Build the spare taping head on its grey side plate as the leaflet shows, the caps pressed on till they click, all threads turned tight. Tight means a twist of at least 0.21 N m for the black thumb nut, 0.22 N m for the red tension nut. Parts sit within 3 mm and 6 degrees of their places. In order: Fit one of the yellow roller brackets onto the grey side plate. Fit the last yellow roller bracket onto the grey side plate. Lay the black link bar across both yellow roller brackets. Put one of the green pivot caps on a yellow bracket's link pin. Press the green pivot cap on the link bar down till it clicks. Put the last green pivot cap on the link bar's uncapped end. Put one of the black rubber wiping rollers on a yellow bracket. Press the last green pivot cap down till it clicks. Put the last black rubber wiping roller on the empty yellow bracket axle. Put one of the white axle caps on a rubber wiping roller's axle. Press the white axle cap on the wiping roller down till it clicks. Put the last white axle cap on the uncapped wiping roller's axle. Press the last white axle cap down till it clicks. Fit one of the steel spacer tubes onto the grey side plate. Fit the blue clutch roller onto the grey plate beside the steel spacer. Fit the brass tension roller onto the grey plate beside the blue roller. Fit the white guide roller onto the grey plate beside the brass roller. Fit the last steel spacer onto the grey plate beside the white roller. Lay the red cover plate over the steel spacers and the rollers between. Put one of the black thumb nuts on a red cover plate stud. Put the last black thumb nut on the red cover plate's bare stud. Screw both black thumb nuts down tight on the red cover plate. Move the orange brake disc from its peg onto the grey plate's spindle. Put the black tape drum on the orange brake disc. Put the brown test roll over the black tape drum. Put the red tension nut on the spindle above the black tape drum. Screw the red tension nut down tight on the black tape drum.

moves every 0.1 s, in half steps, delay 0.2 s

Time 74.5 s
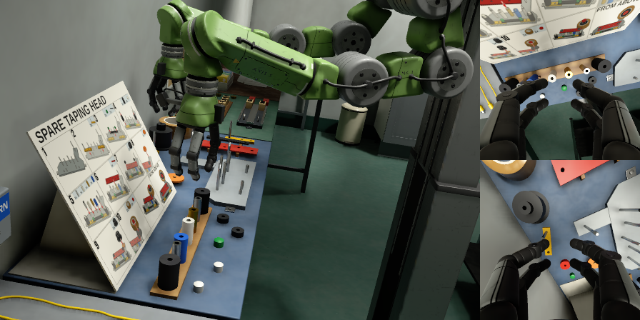C520 R460592586500600500587499450031t518476647i518524646m482524646r482476646e538535587 L488588474501600499537500593038t518527647i518473647m482473647r482527647e564537486

hold
hold
hold
hold
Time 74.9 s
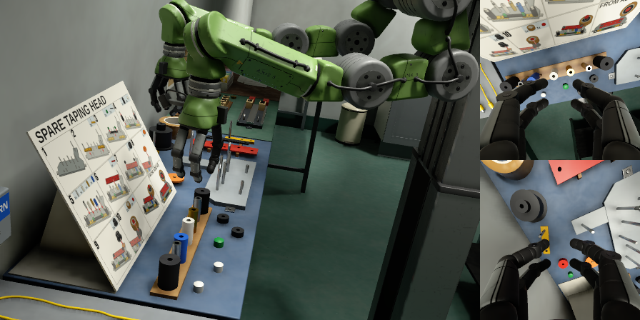C520 R461591583500600501587500451031t518476647i518524646m482524646r482476646e538535586 L489588471500600500537500593038t518527647i518473647m482473647r482527647e564537486

hold
hold
hold
R504498497 L504500497
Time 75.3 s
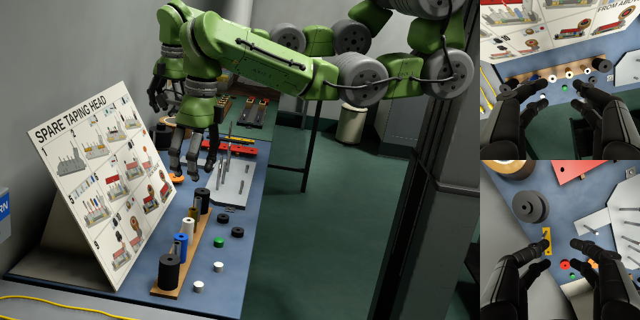C520 R460592585500600500587500451031t518476647i518524646m482524646r482476646e537535587 L488588472501600500537500593038t518527647i518473647m482473647r482527647e563537486

R502510500e496508501 L502510500e496512499
R500528502e496526501 L500526502e496528501
R501542504e498540500 L501542504e496540501
R501548504e498544500 L500548502e498546500
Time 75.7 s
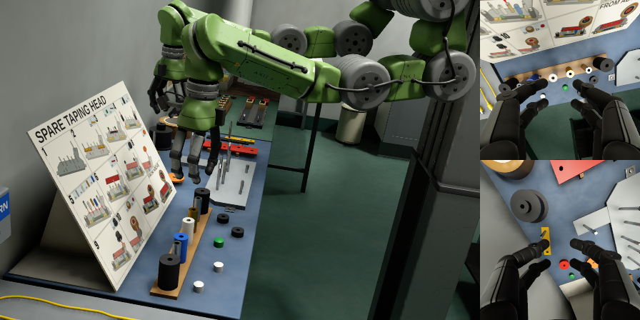C520 R460592584500600500587500451031t518476647i518524646m482524646r482476646e537536587 L489589472500600500537500593038t518527647i518473647m482473647r482527647e563538486

R504550501e498546500 L502550500e498548500
R504546499e498546500 L504544499e498546500
R504534499e496540501 L504534501e496542501
R504516499e496526501 L502518502e496526499
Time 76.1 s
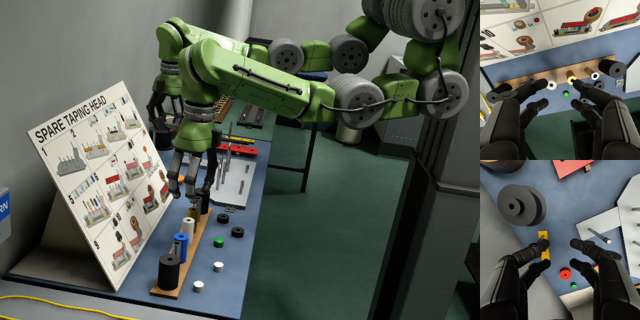C520 R460604584500600500587500451031t518476647i518524646m482524646r482476646e537546587 L488601472501600500537500593038t518527647i518473647m482473647r482527647e563548486

R502504502
hold
hold
hold
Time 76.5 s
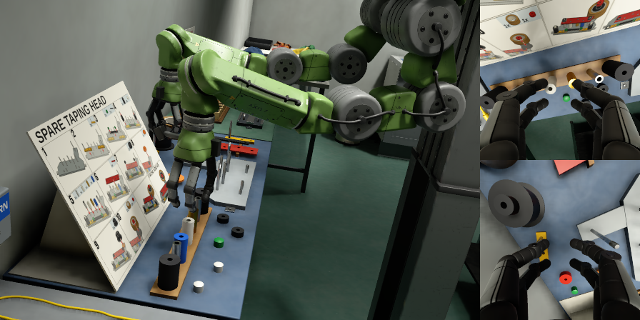C520 R460608584500600500587500451031t518476647i518524646m482524646r482476646e537552587 L488605472500600500537500593038t518527647i518473647m482473647r482527647e563554486

R502498500
R494488503500500502500
R483478505
R469478509501500504500
R461486511501500506500
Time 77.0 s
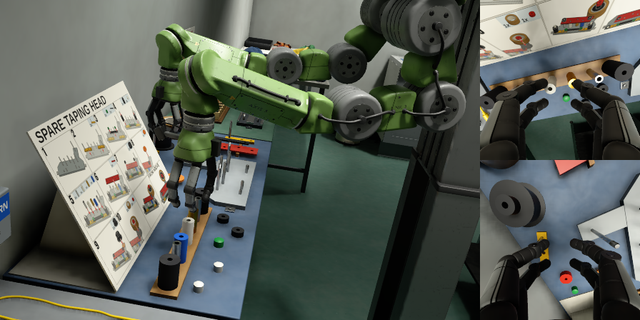C520 R459607584500600500587501451031t518476647i518524646m482524646r482476646e537551587 L488605472500600500537500593038t518527647i518473647m482473647r482527647e563554486

R467514510499502506500
R477540508499502506500
R491560506501500504500
R499566504
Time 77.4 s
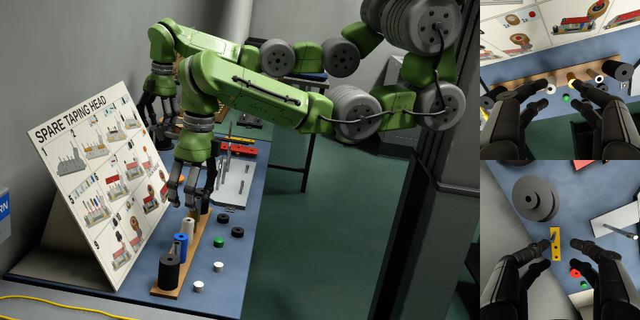C520 R452606586497600501587503450031t518476647i518524646m482524646r482476646e531547587 L488605472500600500537500593038t518527647i518473647m482473647r482527647e563554486

R504558501
R504542501
R504522499
hold
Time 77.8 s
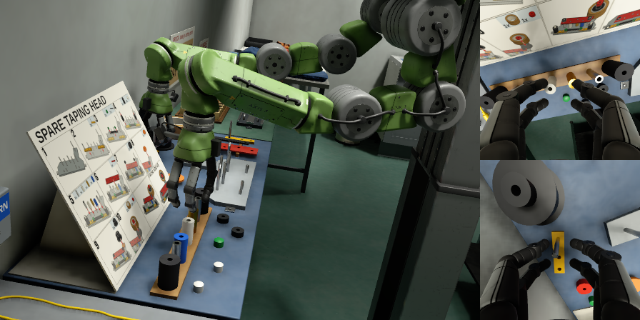C520 R450619587496600501587504450031t518476647i518524646m482524646r482476646e530550588 L488605472500600500537500593038t518527647i518473647m482473647r482527647e564554486

hold
hold
hold
R502498502
hold
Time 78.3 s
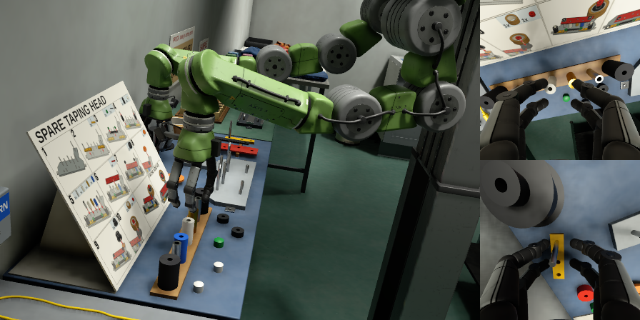C520 R450622587495600501587505450031t518476647i518524646m482524646r482476646e530551588 L488605472500600500537500593038t518527647i518473647m482473647r482527647e563554486

R498498498
R493498493
R492500489
R492504491
R497512494
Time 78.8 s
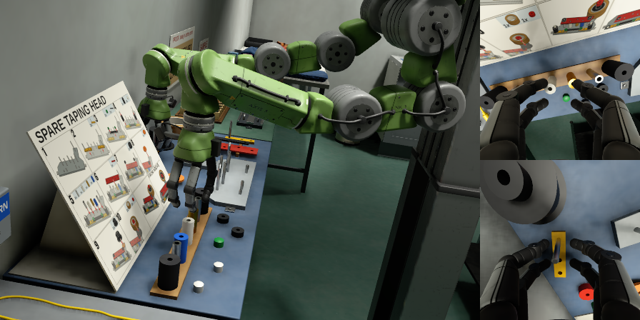C520 R449622586495600501587505450031t518476647i518524646m482524646r482476646e529549587 L488605472500600500537500593038t518527647i518473647m482473647r482527647e563554486

R500518498
R504516501
R502506502
hold
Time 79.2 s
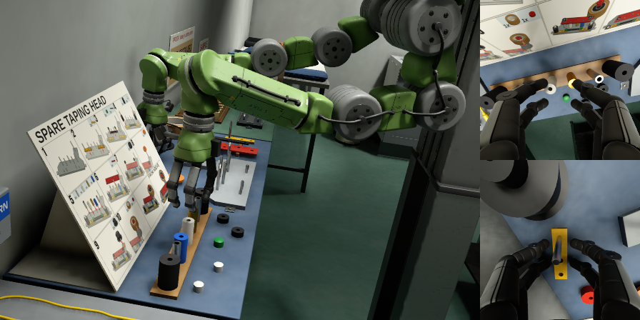C520 R447625585496600501587504450031t518476647i518524646m482524646r482476646e526547586 L488605472500600500537500593038t518527647i518473647m482473647r482527647e563554486

hold
hold
R504500501500498500500t500503500i500498501m500498500r500502500
Rt500505500i500496501m500495500r500505500
Rt500505500i500496500
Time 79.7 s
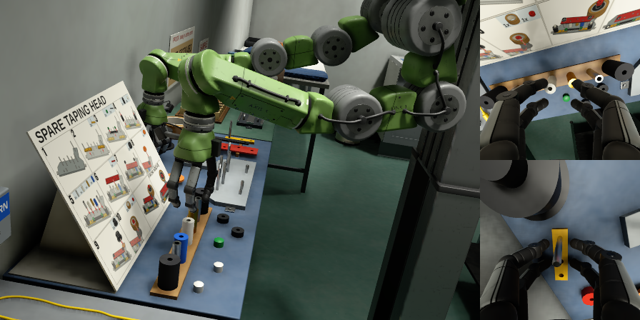C520 R447625585495600501587505450031t518476647i518524646m482524646r482476646e526547586 L488605472500600500537500593038t518527647i518473647m482473647r482527647e563554486

Rt500505500i500495500m500495500r500505500
Rt500505500i500495500m500495500r500505500
Rt500501500i500495500m500501500r500505500
Rt500502499i500497499m500497499r500502499
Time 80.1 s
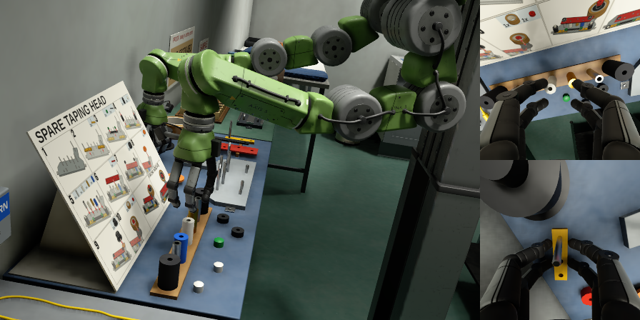C520 R447625585496600501587504451023t518481647i518520647m482520647r482481646e526547586 L488605472500600500537500593038t518527647i518473647m482473647r482527647e563554486

Rt500507497i500491497m500491497r500508497
Rt500512495i500485494m500483494r500513494
R504502501500498502500t500513495i500483494m500482493r500516494
R504498501
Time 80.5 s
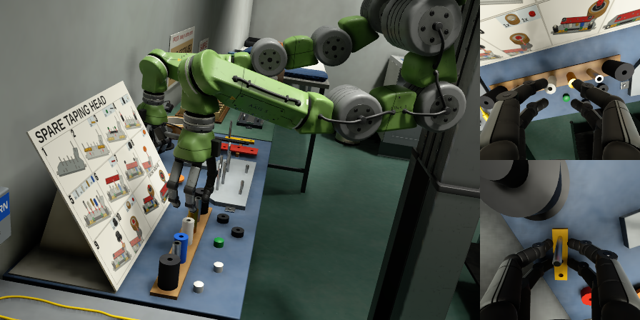C520 R447625585496600501587504451021t518483647i518519647m482519647r482482646e526547586 L488605472500600500537500593038t518527647i518473647m482473647r482527647e563554486

R504486501t500511496
R506470501i500484494m500484494
R513452502i500489495m500488495r500514494
R520432500498496500500
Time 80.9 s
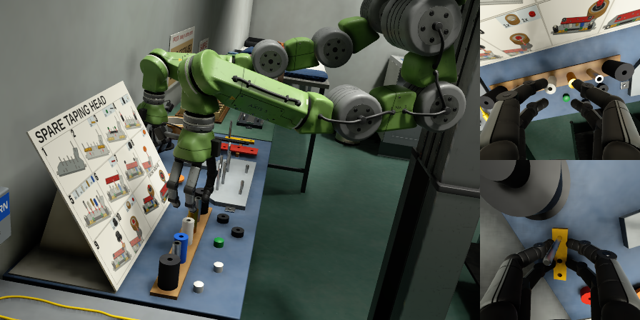C520 R447624585495600501587505452011t518487645i518515645m482514645r482485646e527548586 L488605472500600500537500593038t518527647i518473647m482473647r482527647e563554486

R538420499498492500500t500509496i500491497m500490497r500515493
R555420499500488498500
R571428500502484498500
R581440500502482498500
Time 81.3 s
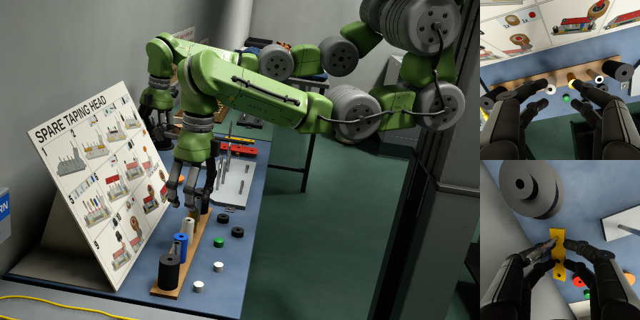C520 R452612585494600500589505454010t518487646i518513644m482513644r482484646e533551587 L488605472501600500537500593038t518527647i518473647m482473647r482527647e563554486

R589454499500480498500
R593466498500480498500
R597478499500478498500
R599488499499478496500
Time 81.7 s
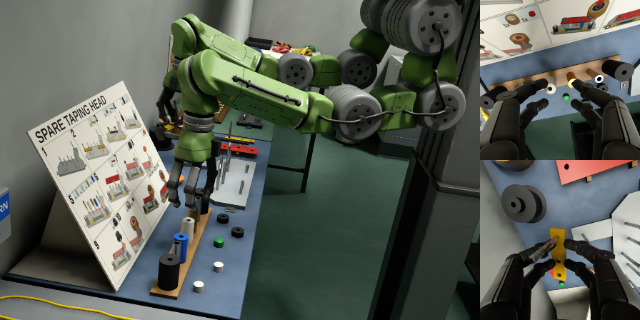C520 R468599584494600500594506466011t518487645i518514645m482514645r482484646e547555587 L488605472501600500537500593038t518527647i518473647m482473647r482527647e563554486

R595502500501480496500
R585512499502482498500 L502498500
R561522500500486498500e555506503 Le498502500
R535524500500492498500
